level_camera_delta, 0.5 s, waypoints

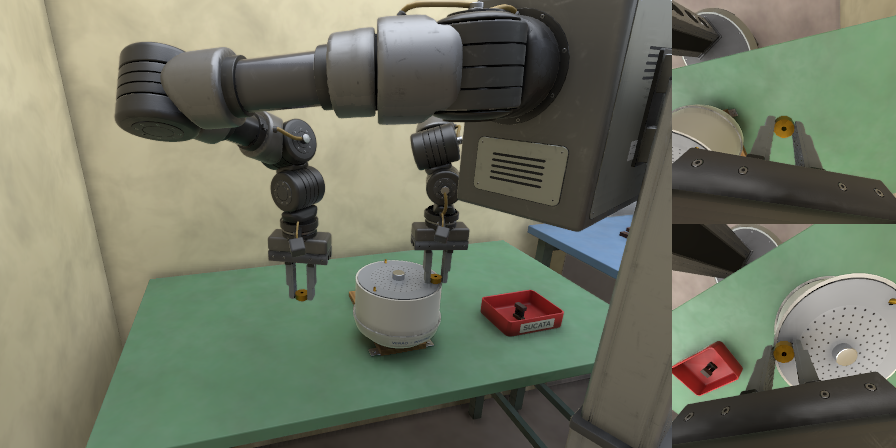R 216 419 795, 0 100 0, -100 0 -2, 26. L -68 399 696, 0 100 1, -98 0 19, 25. Base. Camera 596, 0 35 94, 100 0 0

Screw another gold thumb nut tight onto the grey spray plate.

R500500501500625500474 L500500500500500500475 B500500500
